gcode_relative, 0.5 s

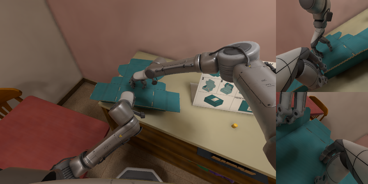R 669 42 19, 8 0 -100, 14 99 1, 46, tips 13 19 134, 25 81 135, 6 82 135, -11 82 131. L 506 72 58, 22 0 -98, -98 0 -22, 3, tips 17 -39 134, 28 -57 134, 7 -58 135, -11 -59 132. Base. Head 4 52. Camera 126 5 664, 61 4 -79, 7 -100 0

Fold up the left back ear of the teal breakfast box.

T1 G91 G1 X0.5 Y-0.5 Z-0.5 A0.0 B0.0 C0.0 S45.6
T1 M100 (thumb) -0.6 1.1 -0.3
T2 G91 G1 X44.3 Y22.9 Z64.8 A-3.0 B-4.2 C-3.8 S35.0
T2 M100 (thumb) -2.9 17.6 0.8
T2 M100 (index) -2.9 -19.3 1.1
T2 M100 (middle) -0.1 -18.2 -0.1
T2 M100 (ring) 0.0 -18.8 0.2
